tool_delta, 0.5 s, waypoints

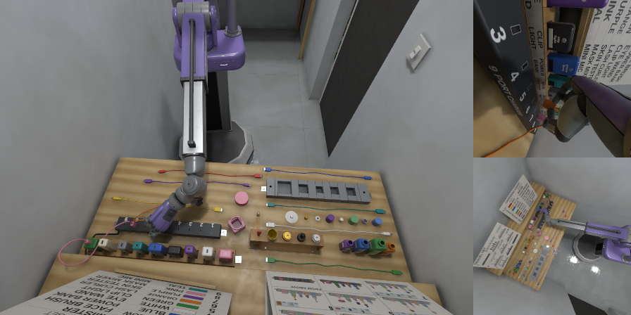R -330 824 262, -82 56 12, -17 -3 -99, 0, tips 18 37 105, 18 63 104, 7 32 69, -8 28 64, -17 31 56. Base. Camera 891, -2 83 55, 100 2 0

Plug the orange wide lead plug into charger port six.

R504500503500500500500t500512492i502492495m500500501r500500498l500500501
